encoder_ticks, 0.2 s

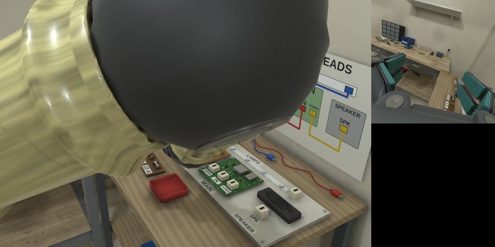R joints 143 52 13 122 48 -49 40, 612 -163 280, 13 99 -8, 99 -13 -1, 112. Torso joints 670. Base. Camera 135 -738 645, 69 55 -47, 62 -78 -1
3677,2642,2197,3441,2599,1496,2503,112,670,0,0,2048

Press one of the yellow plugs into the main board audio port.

3675,2640,2200,3440,2600,1496,2503,112,670,33,1,2098
